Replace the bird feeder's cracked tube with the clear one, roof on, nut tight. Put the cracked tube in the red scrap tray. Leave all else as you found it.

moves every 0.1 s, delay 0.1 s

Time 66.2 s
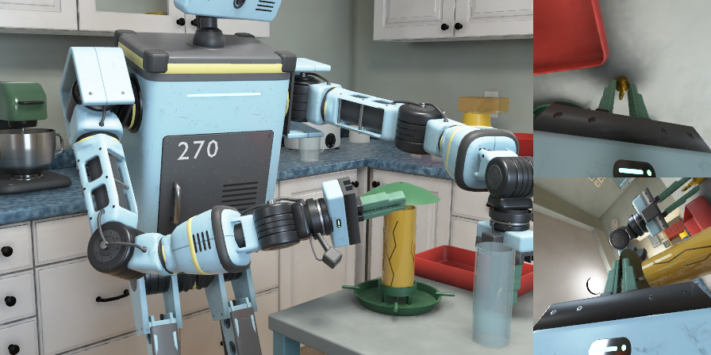C509 R555551518598479505516587546005e430582540 L602598520500600500536500407022e577530592

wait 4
R500500500
hold
hold
R500495500 L500486500
R500490500 L500470500
R499485498 L499454502500501498500e512473509
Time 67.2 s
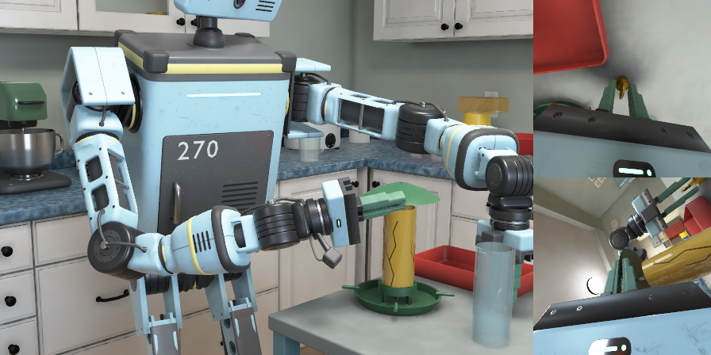C509 R555550518598479505516587546005e430581538 L602594520500600500536500407022e579527593

R497485496 L497449506500504497540e515470514
R493489492 L493456513500509495540e519474522
R489495488 L489470520499514492540
R488499486 L487477523499516491540
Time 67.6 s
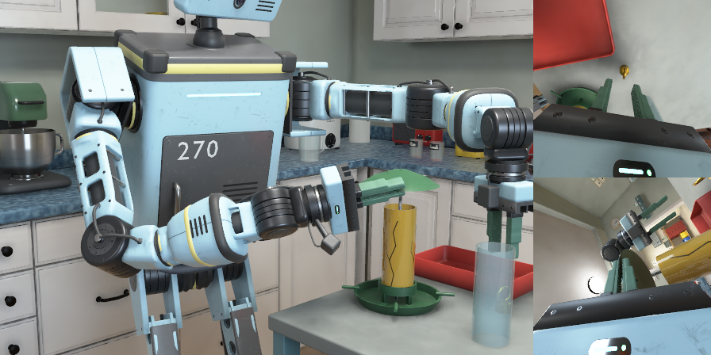C509 R553545515598479505516587546005e427578534 L599575524506600499527497404049e587516602

R483498480 L485477525499518490531
R477500472 L482478529499521488500
R473501466 L479478533499523486500
R470501462 L477475536498526484500e513483535
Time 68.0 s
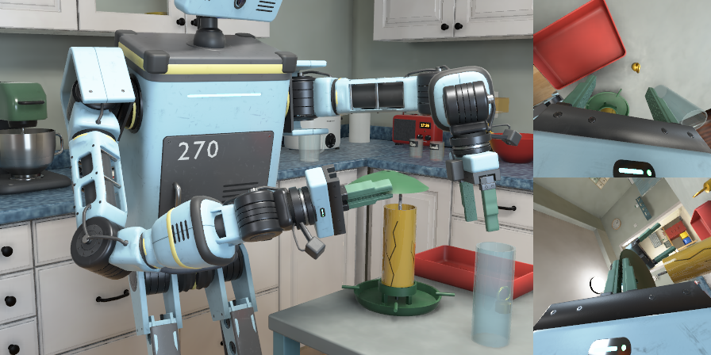C509 R545545505598479505516587546005e422579533 L592565536522597493497494400088e594510617

R469500461 L474475536498528483500e510483533
R471500465 L471477531498529483500e507487527
R477500471 L467482522496529484500e504491519
R484501479 L462490507494529485500
